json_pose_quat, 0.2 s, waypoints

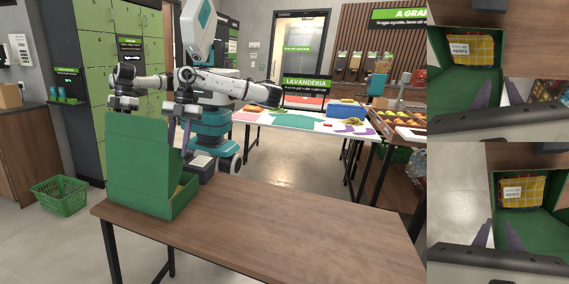R 583 -58 235, 29 3 -96, 7 100 6, 38. L 554 199 235, 30 3 -95, -29 95 -6, 38. Base. Camera 1123 663 558, -81 -46 -36, -50 87 2
{"right": {"position": [0.583, -0.058, 0.235], "rotation": [0.147, 0.037, 0.988, 0.022], "gripper": 0.038}, "left": {"position": [0.554, 0.199, 0.235], "rotation": [0.151, -0.151, 0.977, -0.008], "gripper": 0.038}, "base": [0.000, 0.000, 0.000]}

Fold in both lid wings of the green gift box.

{"right": {"position": [0.582, -0.061, 0.236], "rotation": [0.146, 0.015, 0.989, 0.021]}, "left": {"position": [0.553, 0.201, 0.236], "rotation": [0.149, -0.124, 0.981, -0.002]}}
